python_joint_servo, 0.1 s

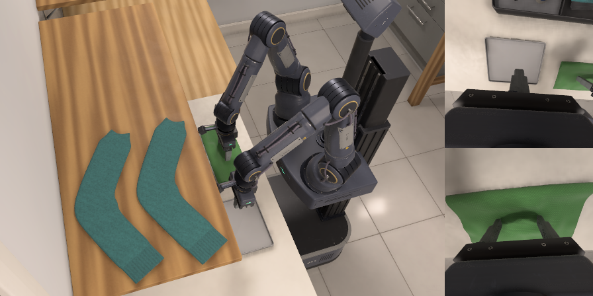R joints -41 36 -22 118 -9 36 30, 371 -77 19, 0 0 -100, 0 -100 0, 77. L joints -60 27 -70 107 8 56 -11, 427 225 146, 9 -1 -100, 0 -100 1, 0. Torso joints 463. Base. Camera 724 866 1466, -20 -54 -82, -95 30 3
right.servo_j([-0.720, 0.636, -0.386, 2.054, -0.164, 0.629, 0.524])
right.gripper.move(0.077)
left.servo_j([-1.045, 0.477, -1.221, 1.860, 0.139, 0.977, -0.191])
left.gripper.move(0.000)
torso.move(0.463)
base.move(0.000, 0.000, 0.000)

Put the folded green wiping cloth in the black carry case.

right.servo_j([-0.715, 0.644, -0.384, 2.056, -0.163, 0.617, 0.523])
